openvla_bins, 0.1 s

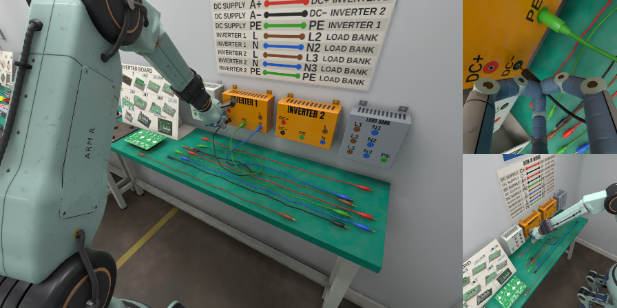R -31 -114 844, 38 32 87, -40 90 -16, 0, tips 0 -5 131, 8 4 134, -9 4 134. Camera 519, -6 -81 -58

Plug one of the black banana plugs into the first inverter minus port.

129 127 129 128 128 128 8 128 128 128 128 128 128 128 128 128
